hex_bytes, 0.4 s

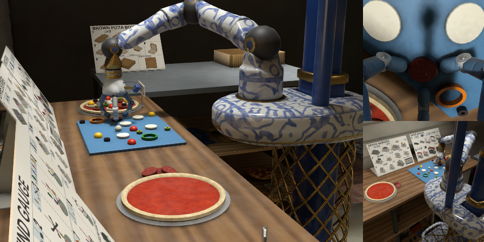R -241 440 1595, 1 100 0, -80 1 -61, 50, tips 0 -33 134, 28 16 133, -28 16 133. Base. Camera 459, 0 27 96, 100 1 0

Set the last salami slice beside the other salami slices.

80080384C800800800A7F8008008007EB7F97F980E7F07FD800800800
